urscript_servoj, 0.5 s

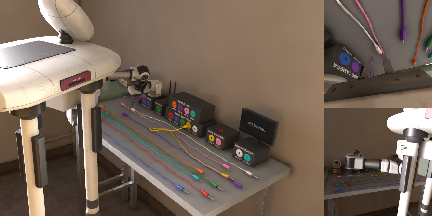R joints -52 92 90 91 -70 -95 -102, 829 136 899, 18 34 -92, -89 45 0, 26. Torso joints 610. Base. Camera -817 -965 1729, 80 45 -40, 51 -86 6
servoj([-0.9068, 1.6035, 1.5635, 1.5960, -1.2157, -1.6568, -1.7740])
rq_move(195)
set_torso([0.610])
set_base([0.000, 0.000, 0.0000])

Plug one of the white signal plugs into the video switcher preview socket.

servoj([-0.8498, 1.5884, 1.5471, 1.5081, -1.2398, -1.7632, -1.9620])
set_base([0.000, 0.000, -0.0001])
